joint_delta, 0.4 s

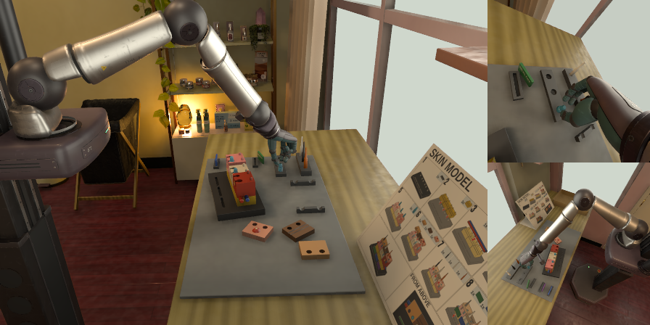R joints -12 72 21 74 59 0 -92, 624 326 61, 4 3 -100, 70 71 5, 18, tips 15 30 125, 24 63 126, 6 64 125, -10 40 66, -21 39 59. Torso joints 857. Base. Camera 516 -834 615, -1 90 -43, 100 -1 -4

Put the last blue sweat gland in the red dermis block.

R510522518490486489492482t500509499i500489499m500491500r500500500l501500501
